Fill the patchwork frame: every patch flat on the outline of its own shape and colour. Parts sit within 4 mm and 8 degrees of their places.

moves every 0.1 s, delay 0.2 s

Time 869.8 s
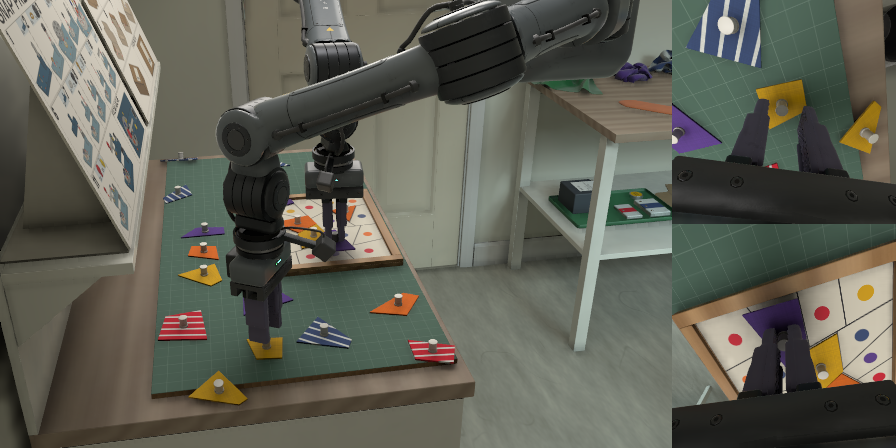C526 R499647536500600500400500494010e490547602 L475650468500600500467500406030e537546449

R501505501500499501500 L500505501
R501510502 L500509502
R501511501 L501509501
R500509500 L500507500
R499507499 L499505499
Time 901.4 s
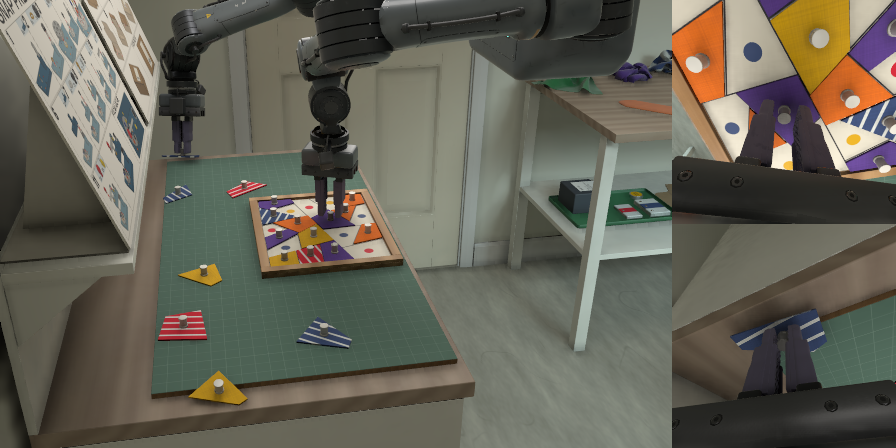C526 R411651655497595470600500492010e486558659 L497649567500600500403500523021e506550501

R516480501501485500500 L499489498500499500500
R515488497501475500500 L498493496500498500508
R512495493502464500500 L496498493500497500500
R512499487503457501500e490498471 L493500489500496500500
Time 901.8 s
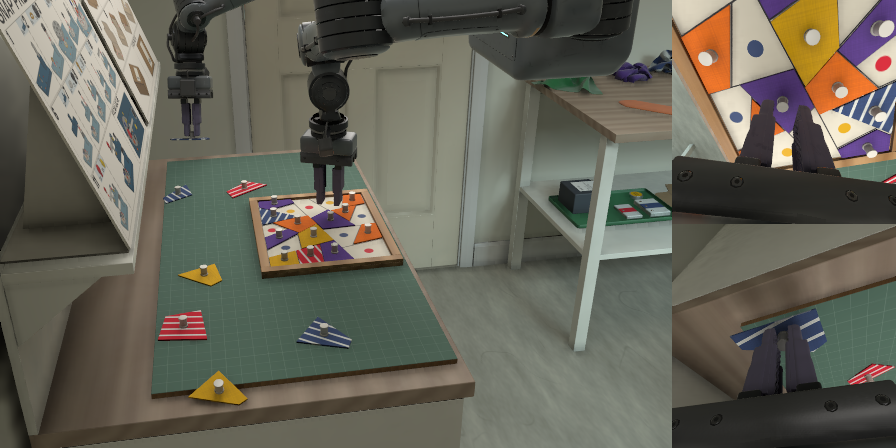C526 R419642655505596473598501522010e488548668 L496644566500600501402500521021e506547499

R515500483503454501500e492497474 L490500484501494500500
R524501480502453502500e497494493 L487500481501492499500
R533500476501453502500e505484512 L485500477501491499500
R539499473501452502500e505476520 L482501473502489500500
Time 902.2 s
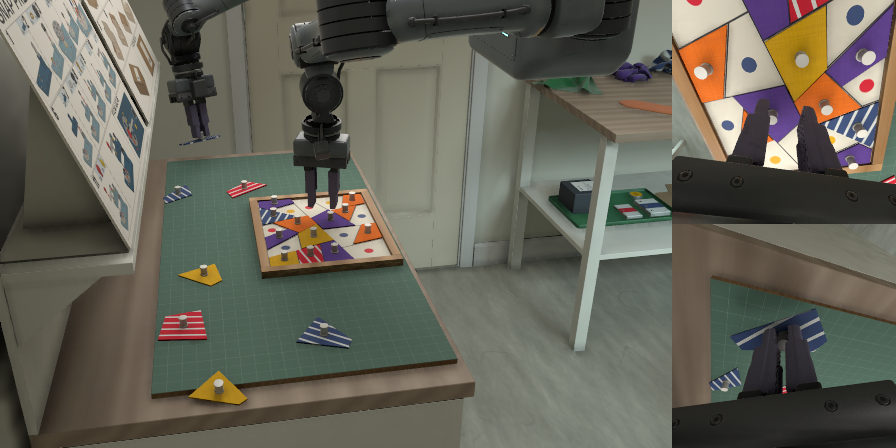C526 R427642647518597485560502580010e485546659 L491644559501600502401500511029e508547493

R542500467501452503500e507482517 L479500467502487500500
R541499460500453503500e504485508 L476499462502485500500
R541500457500453502500 L473500459503483501500
R542500456499453502500 L471500456503482501500
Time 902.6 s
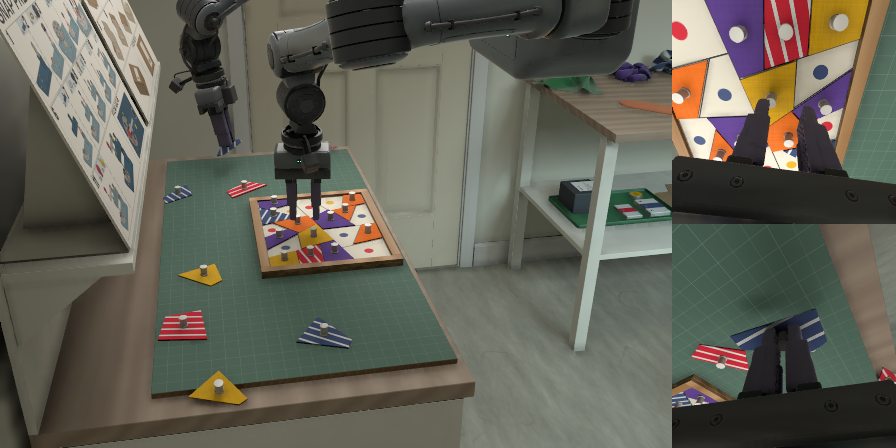C526 R443642635519598499500501600010e488537667 L483644546500600505400500493029e512547482

R543501455498453502500e498494492 L470500454502482500500e513499477
R544500455498453502500e496498488 L469500454502481501500e512498479
R545500455498453501500e495495481 L468500453503480501500e513499482
R545500455497453501500e494492474 L469500452503481501500
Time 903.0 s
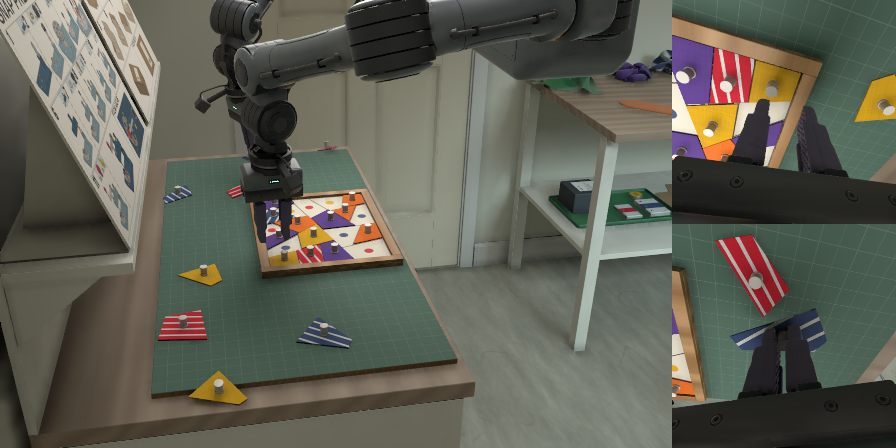C526 R462642615512599509433501574010e487534662 L470644525497600508406500465029e518547470

R545500456497454500500 L470500454502482502500
R545500458497454499500 L472500457502482502500
R545500460497453499500 L474500460502483502500
R543500463497453499500 L475500463501485502500
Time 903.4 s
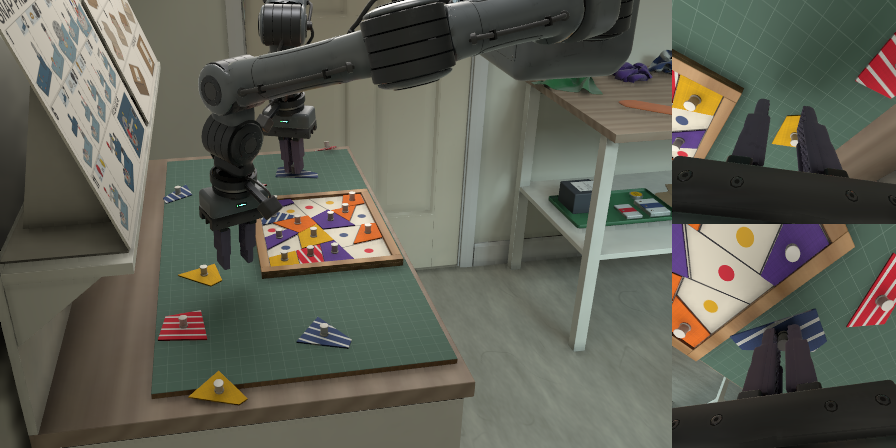C526 R483642596504599511401503510010e484531649 L457644505493599511420501440029e522548465

R539500467497454499500e499494464 L478501468501487501500
R535501471497453498500e501494465 L481502473501489501500
R530504476498453497500e501496471 L485504478501491502500
R524506481498454497500e502498476 L488506482500492502500
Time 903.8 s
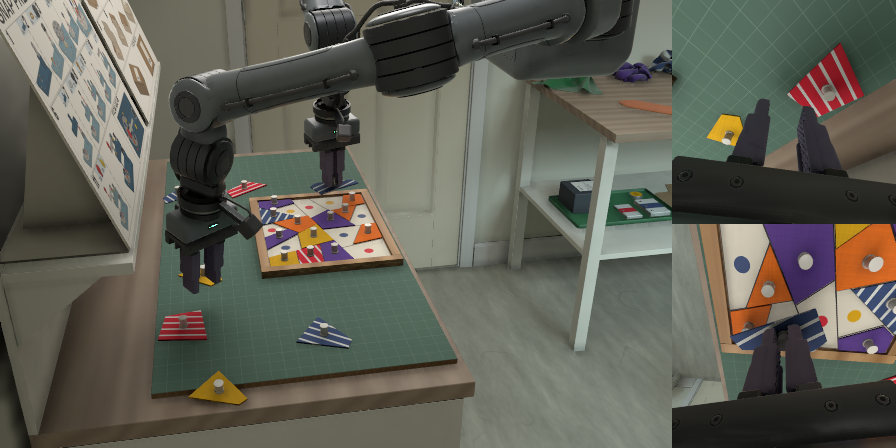C526 R501642581499600507419503441010e484528632 L447644490489599511434501425029e522549465

R519506485498454497500 L491507486500494501500
R513506490499457497500 L493507490500496500500
R508506493500464498500 L495507494500497500500
R505505495500474498500 L497506497
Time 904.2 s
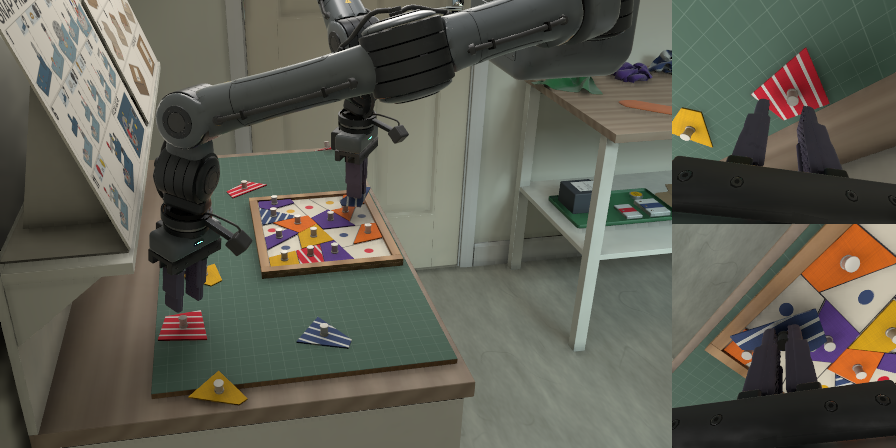C526 R510645574499600504476504403010e485528622 L443647483486599510442500419029e521552467

R502504498500486499500 L499505498
R500503500500494500500
R500501500
hold
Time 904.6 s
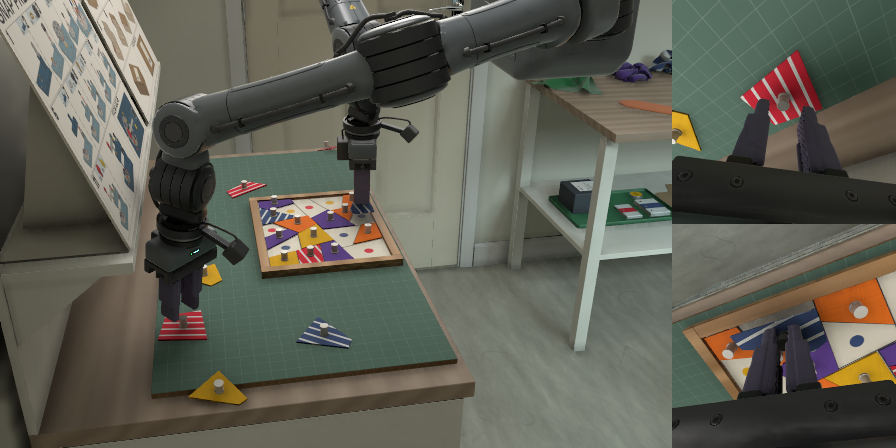C526 R511647573500600504502504400010e486528619 L442649482486599510443500418029e520553468

hold
hold
R500505500498500499500 L500505500
R500510500497500499500 L500509500
R500511501 L501509501
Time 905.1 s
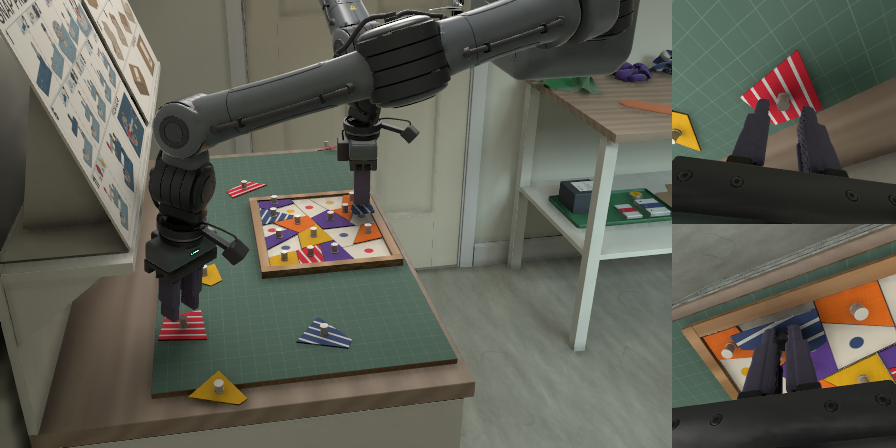C526 R511648573500600503502503400010e485529620 L442650482486598510443500418029e520554468

R500509500 L501507501
R500507499 L500506500
R500505500 L500504500500499501500
L500502500
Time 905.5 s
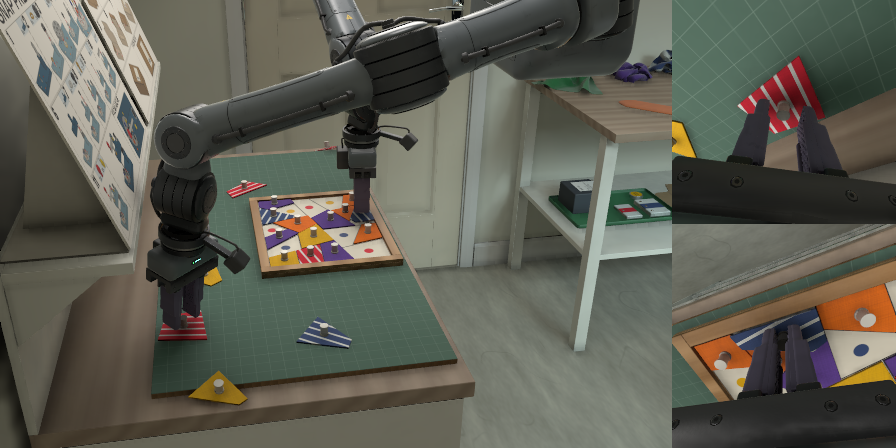C526 R511652573501600501502501400010e485532620 L442654482486599510443500418029e520556469

R501501500 L500501500500500500500
hold
hold
hold
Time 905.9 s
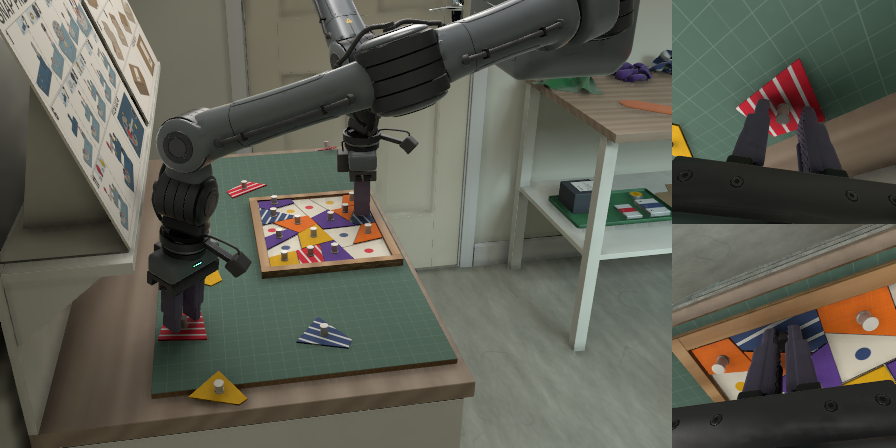C526 R511653573501600501502501400010e485533620 L442654482485598510443500418029e520556469

R500500500500500500511 L500500500500500500471
hold
hold
hold
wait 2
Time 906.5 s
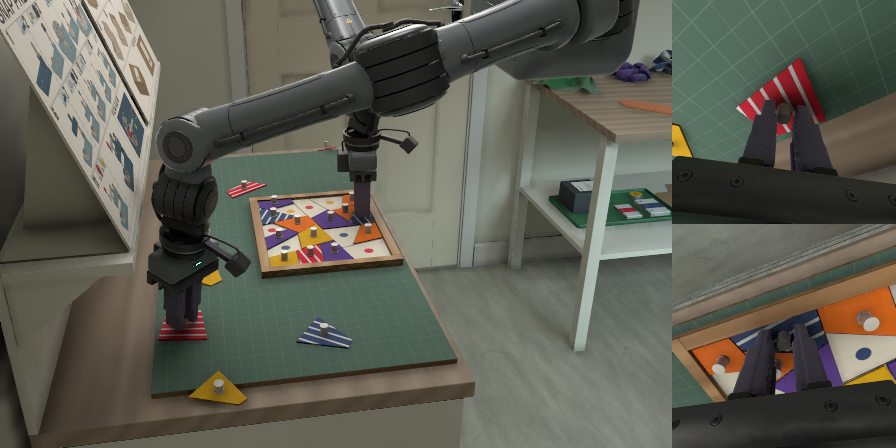C526 R511653573501600501502501400021e485533620 L442654482485598510443500418011e520556469

R500499500 L500499500
R500495500 L503492500
R500489500 L506484501
R500486500 L507478501500501500500
R499485500 L508478501500504500500
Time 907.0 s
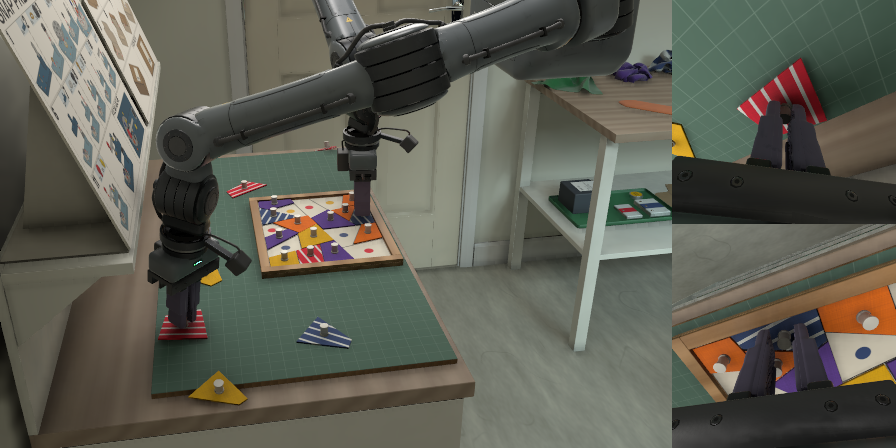C526 R511651573501600501502501400021e485531621 L443652482485598510443500418010e522554466

R498488501500501500500 L509482502500512500500
R498492501500502500508 L510488503500521499500e502486496
R496496503500504500500 L509494505500532499500e497485503
R492499505500506500500 L508498507500542500500
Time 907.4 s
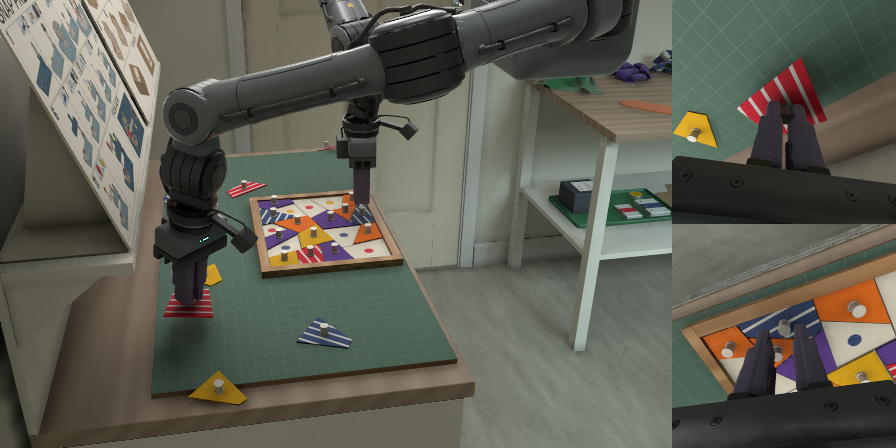C526 R511645573501600501501501400021e485527623 L447643483487598512433500426010e524548462

R489501507500508500500 L510500510500546500500
R486501509500511500500 L514500512500547500500
R482500511500515500500 L518500516500548500500
R479500514500517500500 L521500519500548500500
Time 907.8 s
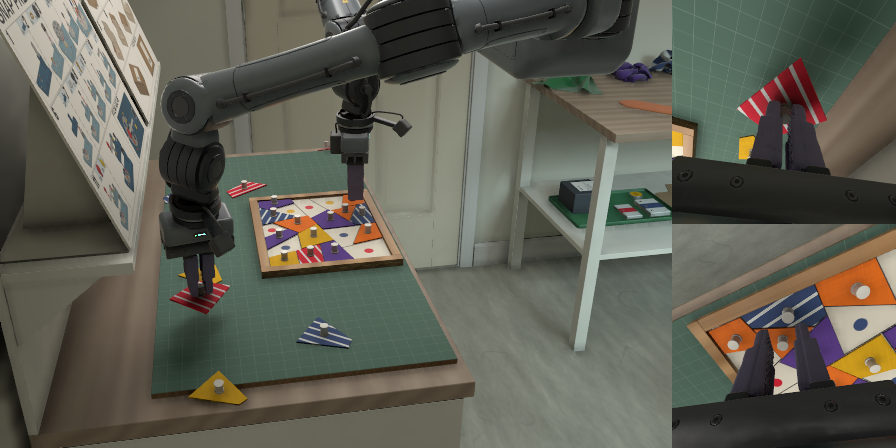C526 R507645576501600501491501400029e484527628 L451642487496598517402500481010e521544465

R475500516500520500500 L525500522500549500500e495485510
R471500518500523500500 L529500525500548500500
R469499520500525501500e500509533 L533500527500548500500e496489506
R467500521500527501500e500510533 L535500529500548499500e496490507
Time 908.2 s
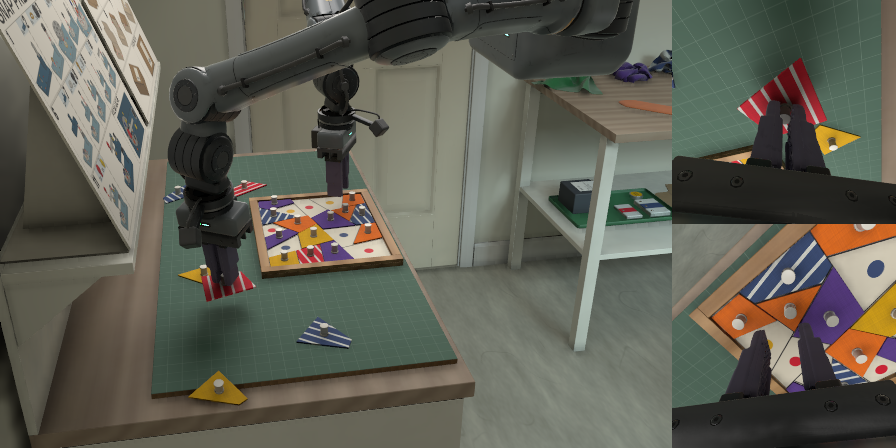C526 R497645582501600501463501407029e484528639 L461642496509598515415500552010e519537469

R465501522500528500500 L539501531500548499500e496490508
R464500522500528500500 L541500533500548500500e497494506
R464500522500529500500 L542500533500548500500
R465500522500528501500 L541500531500547500500
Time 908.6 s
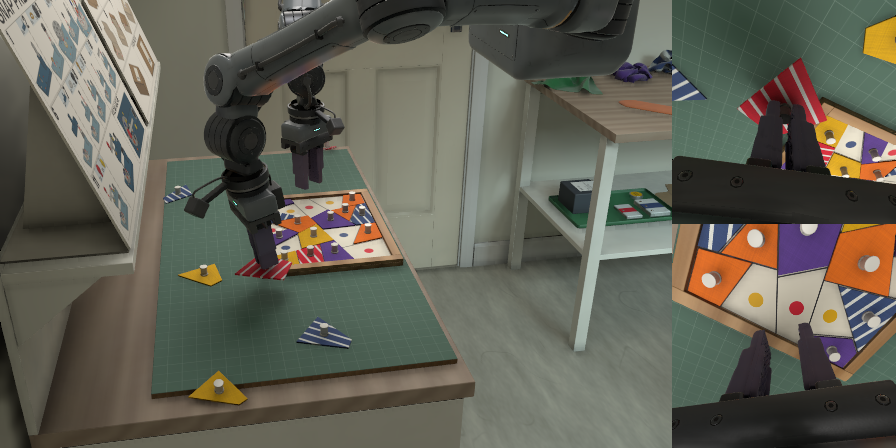C526 R479645592501600500424501435029e484531652 L480642511517598503482500598010e518533471

R467500521500526501500 L540500530500547500500
R469500520500525501500 L538500528500548499500
R472501518500523500500 L534500525500548499500
R475501515500520500500 L530501523500547500500e490490530
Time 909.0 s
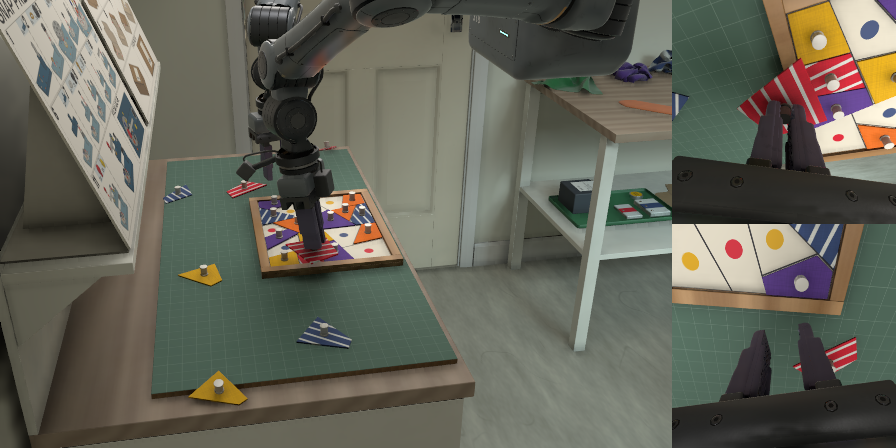C526 R466645600500600500406500466029e486533659 L496642524515599492545500589010e514529479

R479502513500517501500 L525502519500547500500e491490530
R482504511500514501500 L521504516500548500500e493495523
R486506508500511500500 L517505513500548499500e494506514
R490507506500508500500 L513505509500546499500
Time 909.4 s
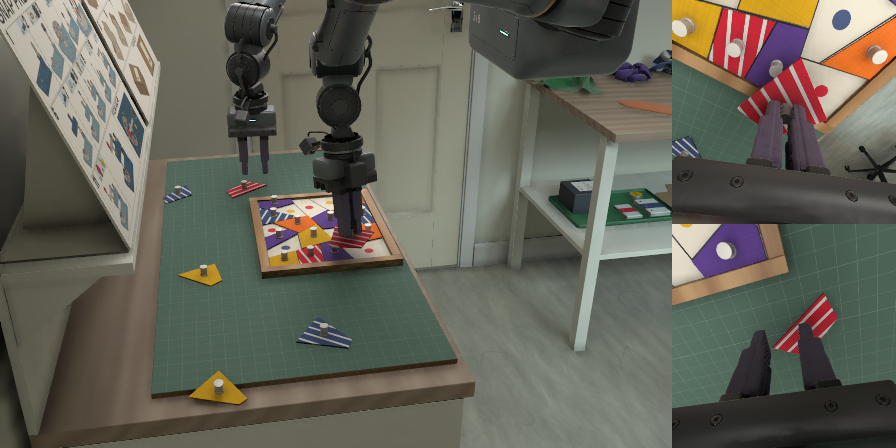C526 R454646608500600500400500498029e486536661 L509643534504598483596500527010e510525491

R493507503500505500500 L508506506500540500500
R496507502500503500500 L505506504500533500500
R498505501500502500500 L503504502500522500500
R498503501 L501503501500511500500
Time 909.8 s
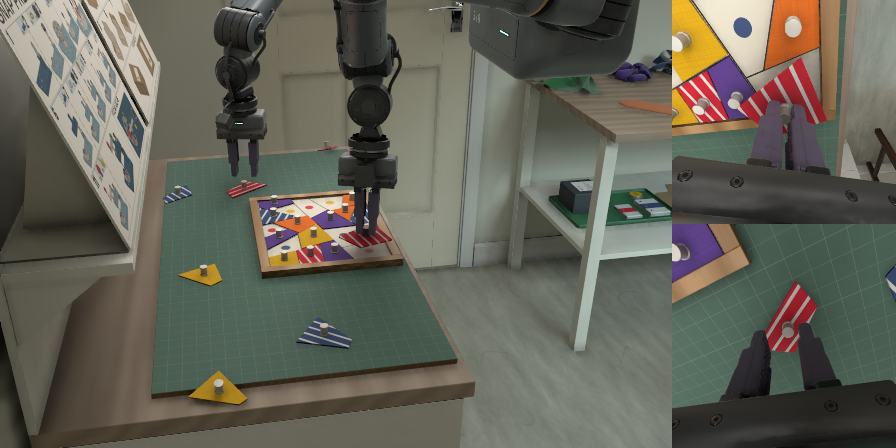C526 R451649609501600500400501507029e486538661 L513646537495598483596500471010e508527496

R499501500 L500501500
hold
hold
hold
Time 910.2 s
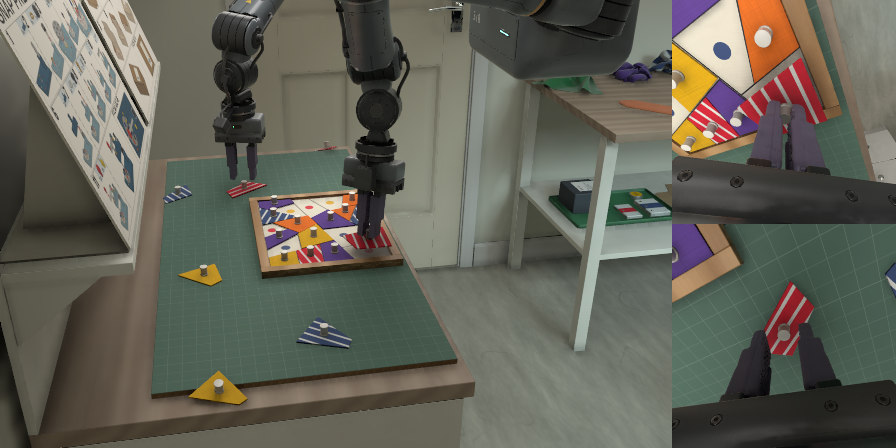C526 R451650610501600500400501508029e486539661 L513647537493598484590500456010e508527496

R500504500500500501500 L499505500
R500508500 L499511500
R500509500 L500511501501500500500
R500508500 L500509501e499512496
R500506500 L501506499e500514493
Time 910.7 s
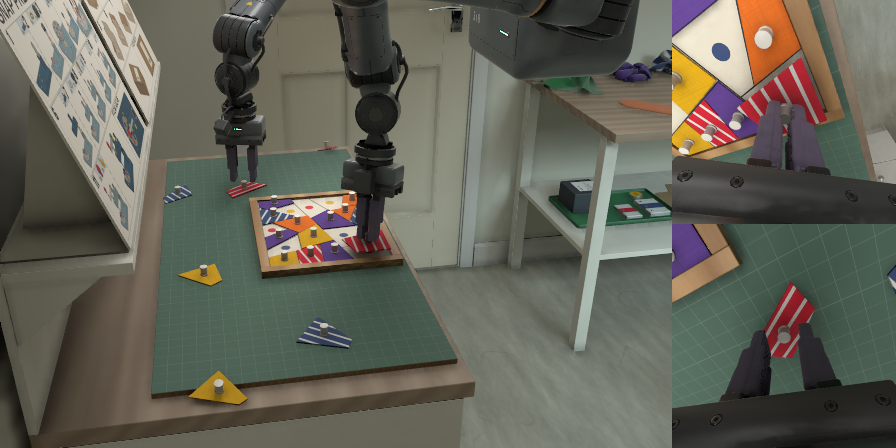C526 R451652610500600500400500508029e485541660 L513650538493598484590500456010e508530497

R500504500 L501504499e501513492
L500503499
R500500500
hold
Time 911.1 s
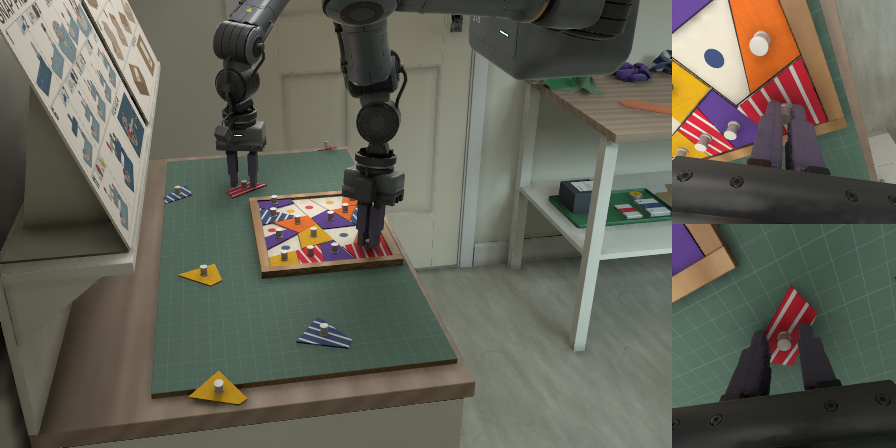C526 R451655610500600500400500508029e485542660 L513652537493599485590500457010e508535494

hold
R500500500500500500470 L501501500500500500511
hold
hold
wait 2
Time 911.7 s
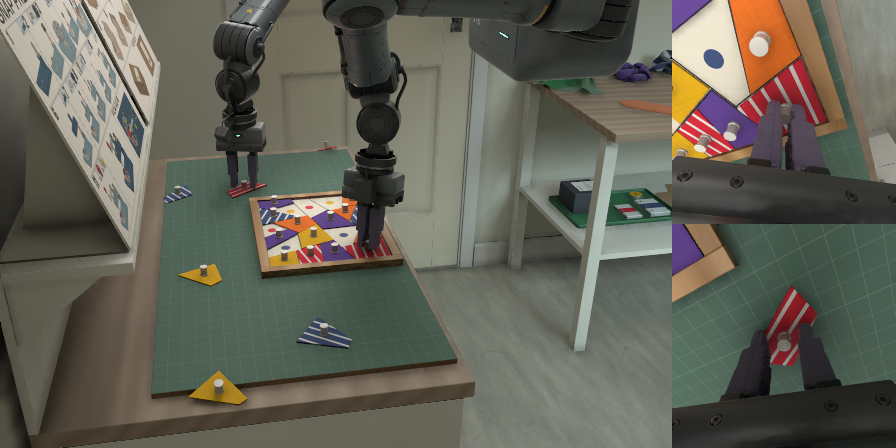C526 R451654610500600500400500508029e485542660 L513652537493599485590500457010e508535494

hold
hold
hold
R500499500 L500499500
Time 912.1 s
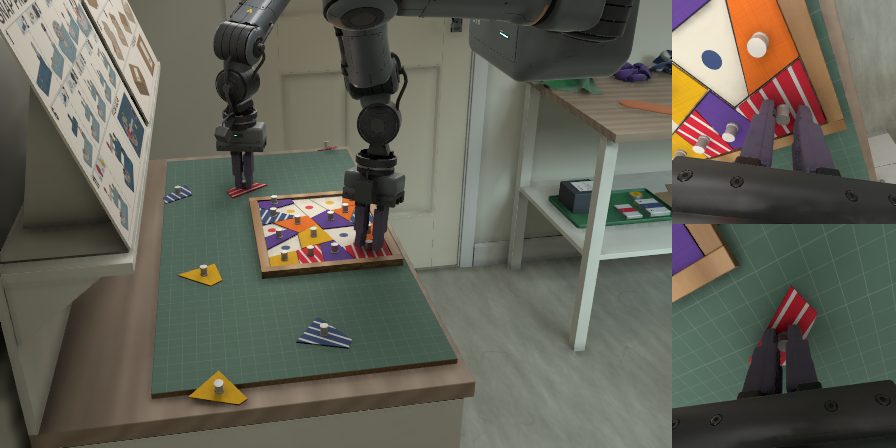C526 R451654610500600500400500508010e485542660 L514652537493599485590500457021e508535494

R500493500 L500495500
R500486500501500500500 L499490499
R500481500501501500500 L499487499
R501479499500503499500 L499486498500498500500
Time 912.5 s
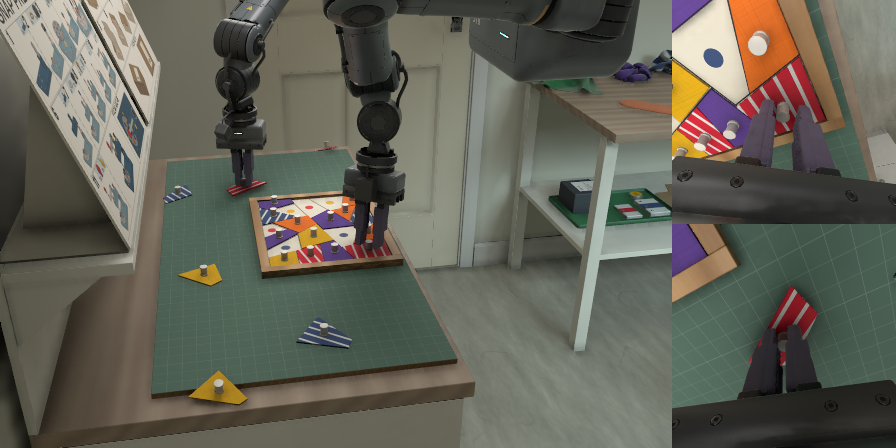C526 R451651610499600500400499508010e486540661 L514650537493599485590500457021e508533493

R504483497500511499500 L498489492501492500500
R509489493500520500500e501495503 L495492483501485500508
R516495486500531500500e500501501 L490496470502475499500e514501461
R523499482500540500500e499507499 L487499458504466499500e524512444
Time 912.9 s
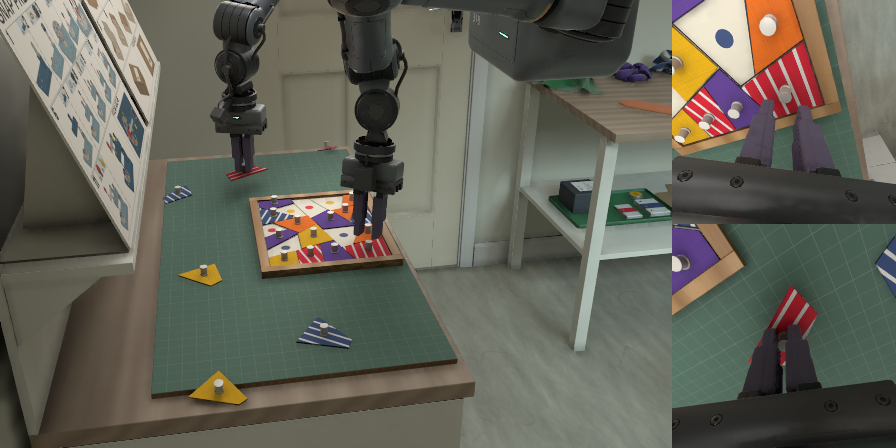C526 R454643607500600500405500531010e486537662 L512645532495599485596500472021e511529488

R530501476500545500500 L484501446504459500500e534513435
R536501472500547500500 L482501440505455501500e543516436
R538502470500547499500 L481503437505454501500e548516441
R538503470500548499500 L481504436504454502500
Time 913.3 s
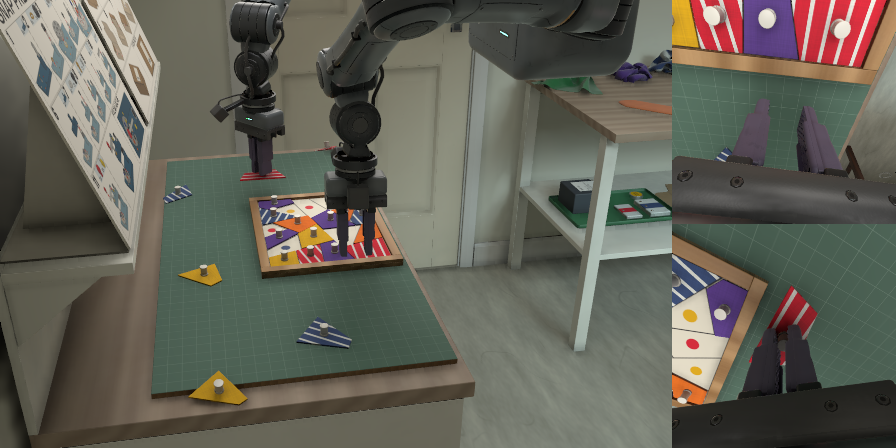C526 R466644599500600500439500579010e486541661 L506645511502600491596500527029e525535461

R535504473500548500500 L482506441503455503500
R530505477500546500500 L484507448503459503500
R522505483500540499500e497505485 L487507460502467503500
R515505488500532499500e497496486 L490506471501475503500
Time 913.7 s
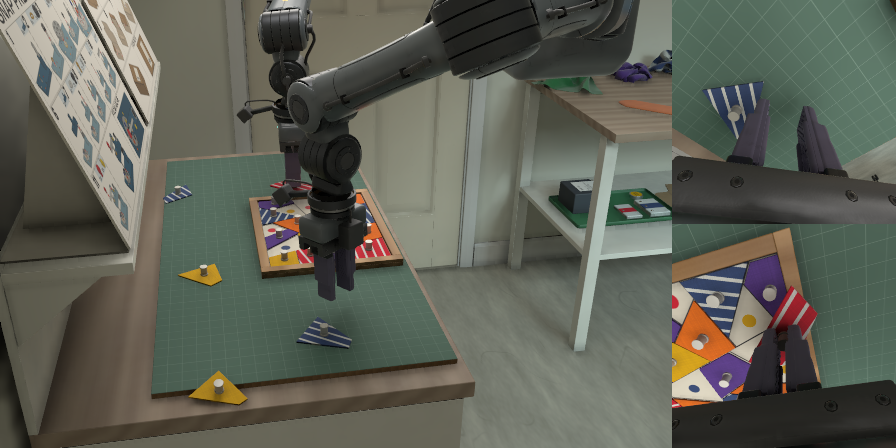C526 R481645587500600500506500600010e484548654 L498648485503600499557500582029e544540445

R508503494500521500500 L494504484500485502500
R504502498500511500500 L497503493500494501500
R501501500 L499502498500498501500
R500501500
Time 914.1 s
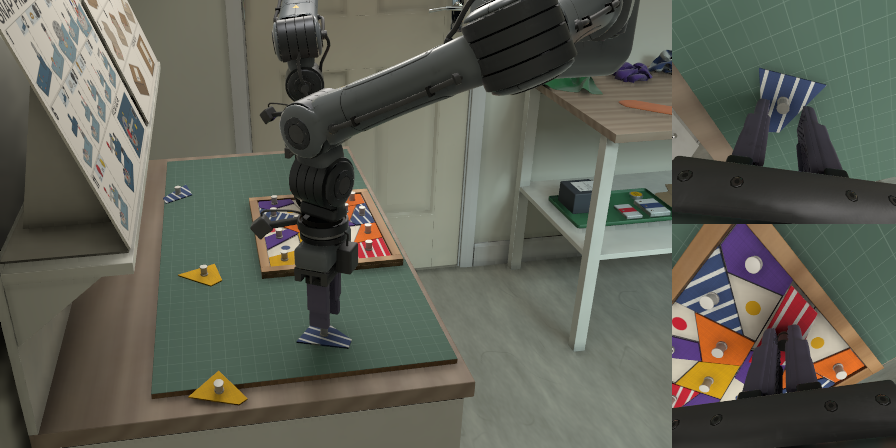C526 R486647583500600500539500592010e483548650 L496650476500600500534500594029e548542442

hold
hold
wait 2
R501505500 L500504501
R501510500500501501500 L499508501
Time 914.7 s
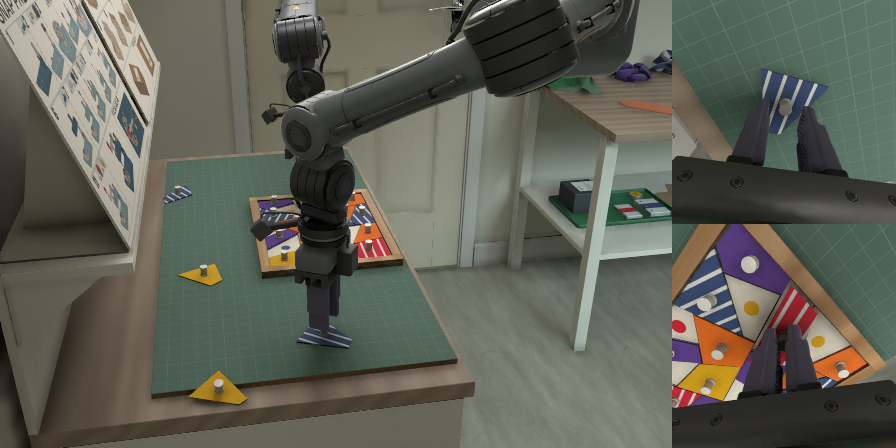C526 R486647583500600500540500592010e483548650 L496650476500600500533500594029e548542442

R501511500 L500509501500500499500
R500508500500500500500 L500507500
R499506500 L499505500
R499504499 L499504500
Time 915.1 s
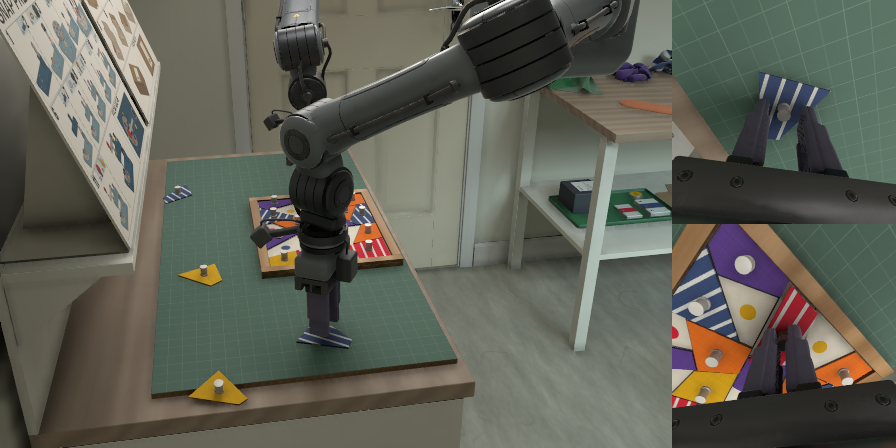C526 R486651583500600500540500592010e484551650 L496653476500600500533500594029e547543443

R499503499
L500501500
hold
hold
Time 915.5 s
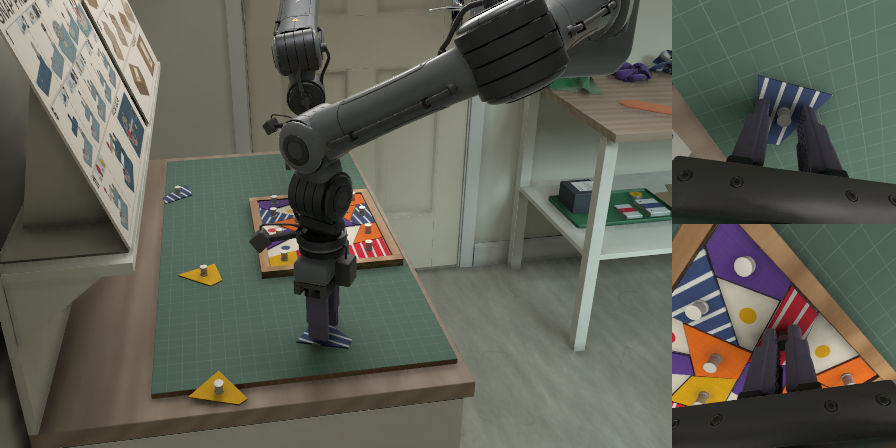C526 R486652583500600500540500592010e484552649 L495654476500600500534500594029e546544443

hold
R500501500500500500511 L500500500500500500470
hold
hold
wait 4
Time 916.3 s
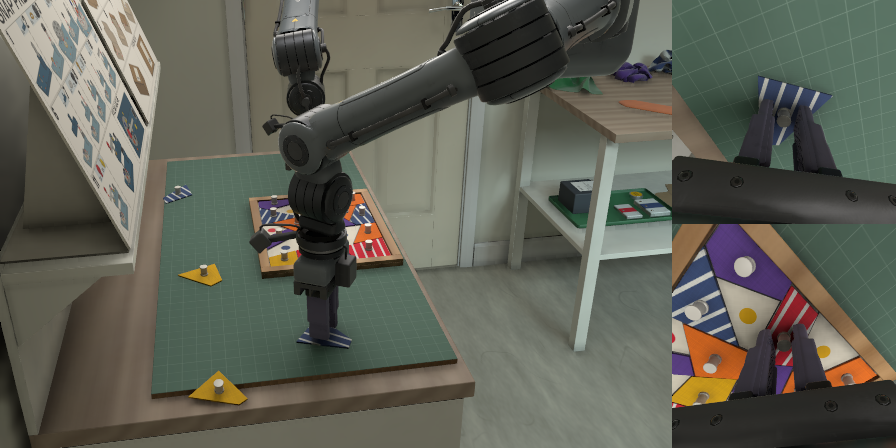C526 R486653583500600500540500592021e484552649 L495655476500600500534500594011e546544443

hold
R500497500 L500495500
R500491500 L500488500
R499487500 L500481501
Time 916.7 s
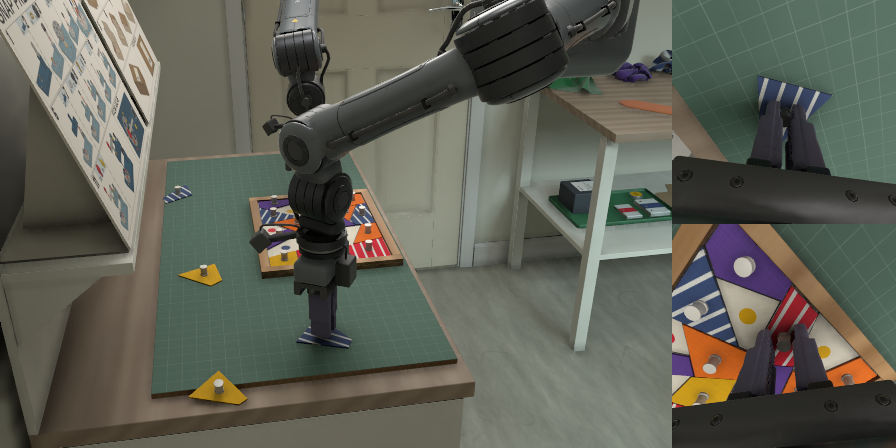C526 R486652583500600500540500592021e484552649 L495654476500600500534500594010e547544443

R498485501500501500500 L501478502e505487497
R493487502500506499500 L501479509500502500500
R484490504499513498500 L502485520500505500500
R471494509497522496508 L504491536500509500500
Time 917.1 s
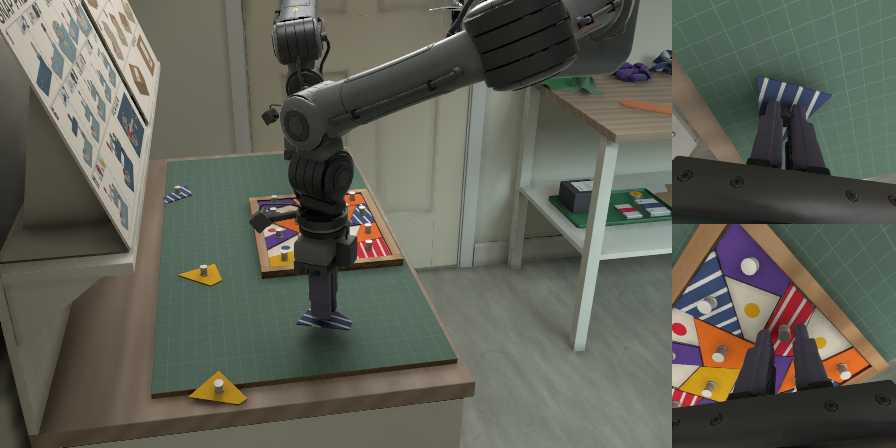C526 R484646583501600500544500590021e484548651 L496645478500600500535500594010e548539442

R456498514496532495500 L505497552500514500500
R445500516495540495500 L506500562500520500500e466497524
R438500517493544495500 L507501566501525500500e462497531
R436502518491546496500 L507502567501528500500
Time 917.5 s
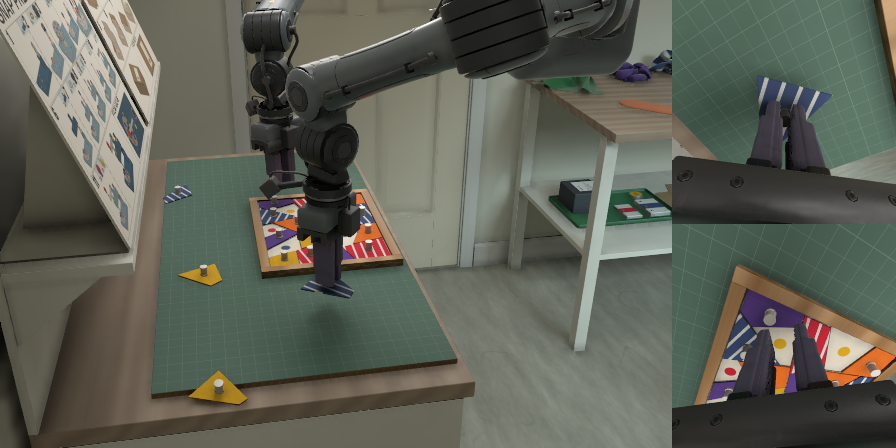C526 R466645588506600492580500561021e485550658 L498643499500600500554500584010e538538449

R436503519491546498500e504509511 L508503567500529500500
R437504518491545500500 L508504567500527500500
R437505517491545502500 L507506566500524499500
R446507515492540503500 L506506560500519500500
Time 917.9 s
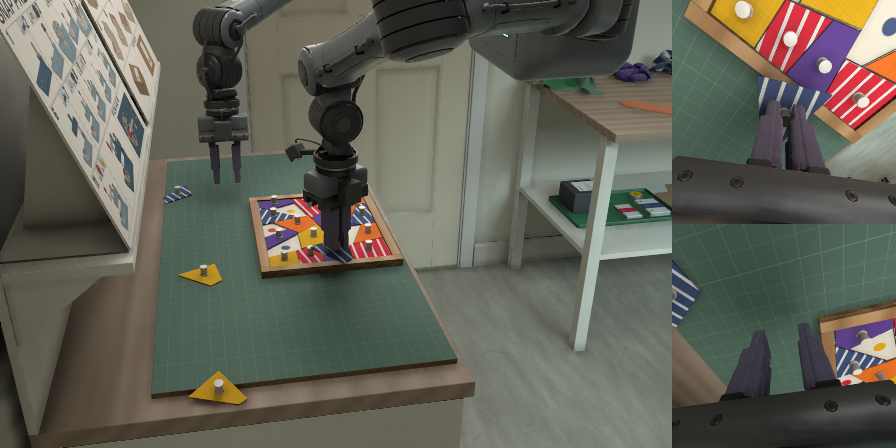C526 R437646596499597476600500494029e487554662 L500644529500600500584500554010e520539468

R457507512494533503500 L506506550501514500500e479504546
R471505506496523503500 L505504535501509500500e488503532
R484504501498512502500 L502503518
R495504501500505501500 L501502507500502500500
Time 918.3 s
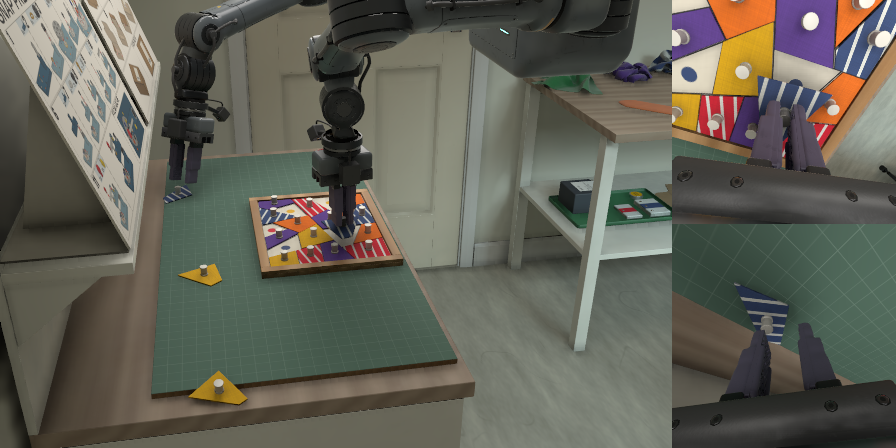C526 R418648601483594472585499447029e487560661 L502646551500600500594500533010e509541488

R498499499 L500500502
hold
L500500500
hold
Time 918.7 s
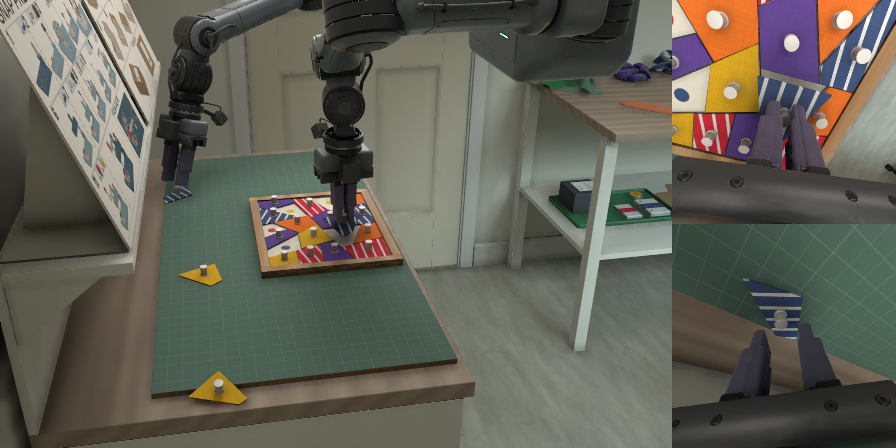C526 R416649601481594472582500443029e487561661 L503647553500600500595500532010e509542489

hold
R500500501501500499500
R501500502503500497500
R501500501505500496500
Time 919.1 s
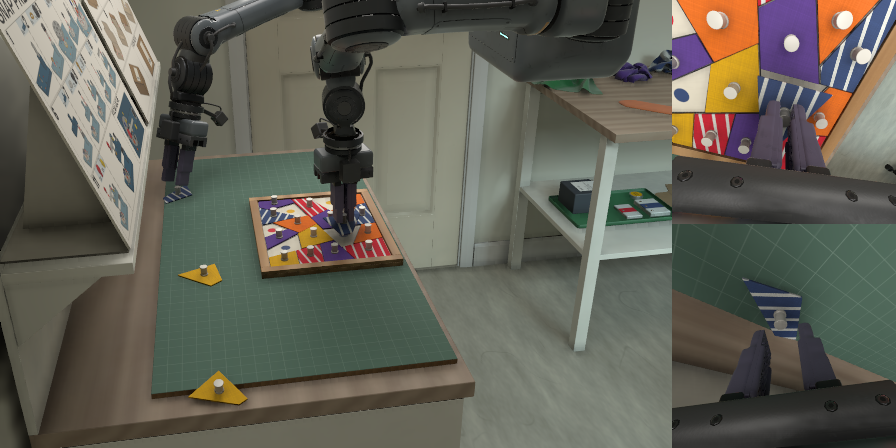C526 R416649601481594473582500443029e487561661 L503647553500600500595500532010e509542489

R500501501505500497500 L500501500
R500504501 L500505500
R500508501 L501510500
R501510500 L501511500
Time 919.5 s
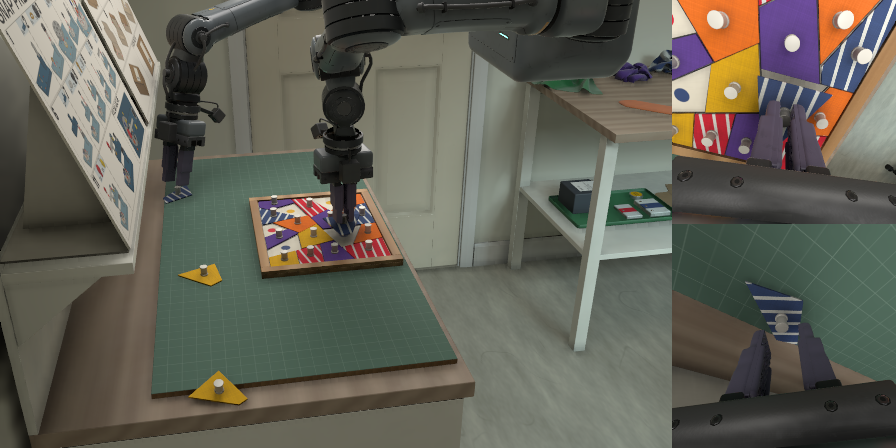C526 R416650602485596479582500443029e486560655 L503648553500600500595500532010e509543490

R500508499 L500509500
R500505500 L499506500
R500503500 L500504500
R500502500 L500503500
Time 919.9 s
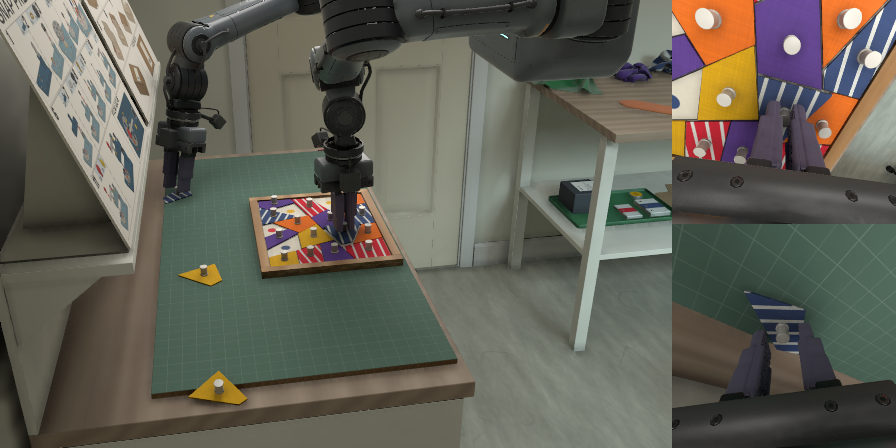C526 R417653602485597479582500443029e486562654 L503652553500600500595500532010e509545490

R500502500
hold
hold
hold
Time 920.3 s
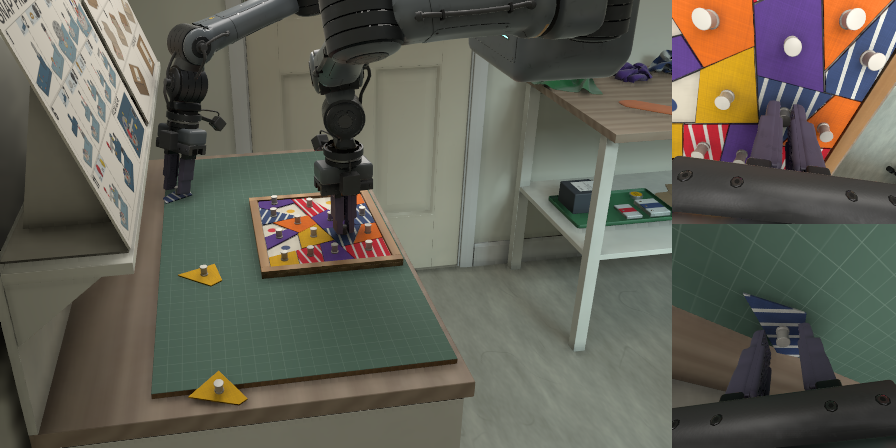C526 R417654602485597479582500443029e486562654 L503652553500600500595500532010e509546490

R500500500500500500470 L500500500500500500511
hold
hold
hold
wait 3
